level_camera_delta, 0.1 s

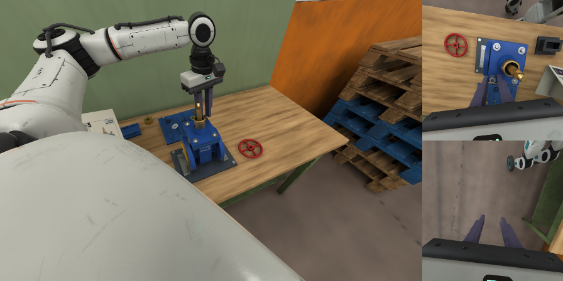R 650 203 -219, 0 100 0, -44 0 90, 45. L -26 337 424, -1 100 0, -76 -1 -65, 26. Base. Head 40 49. Camera 1330, 0 75 66, 100 0 0

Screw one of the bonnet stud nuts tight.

L500500500500500500486 B500500500
